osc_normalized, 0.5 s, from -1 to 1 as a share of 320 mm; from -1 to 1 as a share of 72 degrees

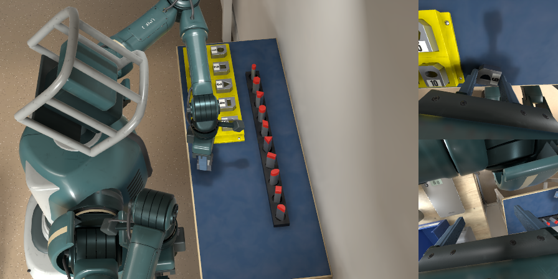R 180 -281 304, 0 0 -100, 0 100 0, 110. L 302 153 9, -1 0 -100, -26 -96 0, 46. Base. Camera 218 -812 1429, 6 58 -81, 99 -11 -1

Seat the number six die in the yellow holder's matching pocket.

[0.000, 0.000, 0.000, 0.000, 0.000, 0.000, -1.00, 0.034, 0.067, 0.123, 0.000, 0.001, -0.040, 0.33, 0.000, 0.000, 0.000]
